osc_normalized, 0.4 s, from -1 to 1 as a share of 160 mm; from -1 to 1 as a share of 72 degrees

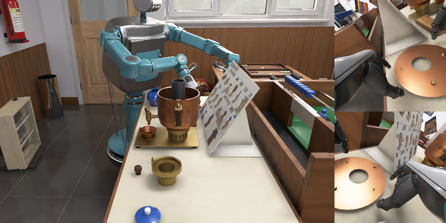R 597 -33 36, 14 22 -97, 86 -51 1, 46, tips 15 5 124, 15 89 125, 6 44 75. L 687 122 33, -12 -22 -97, -86 51 -1, 47, tips 15 -5 125, 15 -89 126, 6 -44 74. Base. Camera 1427 -1041 529, -66 63 -40, 69 72 -1

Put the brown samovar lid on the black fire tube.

[0.001, 0.000, -0.117, 0.000, 0.000, 0.000, 0.03, 0.000, 0.000, 0.000, 0.000, 0.000, 0.000, 0.000, 0.000, 0.000, 0.000, -0.001, -0.114, 0.000, 0.000, 0.000, 0.03, 0.000, 0.000, 0.000, 0.000, 0.000, 0.000, 0.000, 0.000, 0.000, 0.000, 0.000, 0.000]
